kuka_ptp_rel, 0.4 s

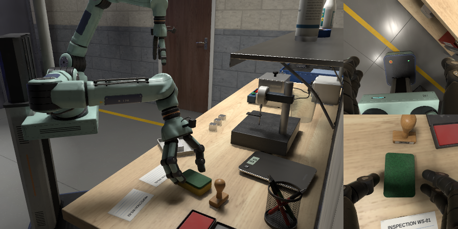R joints 95 63 91 99 -141 95 127, 480 -767 46, 20 -47 -86, -86 -51 8, 82, tips 0 -53 176, 15 51 178, -15 52 178. L joints -42 33 -7 80 -41 95 100, 531 -38 288, 0 0 -100, 0 -100 0, 152, tips 0 92 177, 15 -91 178, -15 -91 178. Torso joints 534. Camera 252 -1510 524, 21 91 -35, 97 -23 -1

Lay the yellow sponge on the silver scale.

R: PTP_REL {A1 -0.01, A2 1.82, A3 -0.30, A4 0.27, A5 -1.95, A6 0.14, A7 0.17}
R: GRIP(73.8)
R: SET_thumb({thumb_x 0.0, thumb_y 1.6, thumb_z 0.0})
R: SET_index({index_x 0.0, index_y -1.3, index_z 0.0})
R: SET_middle({middle_x 0.0, middle_y -1.6, middle_z 0.3})
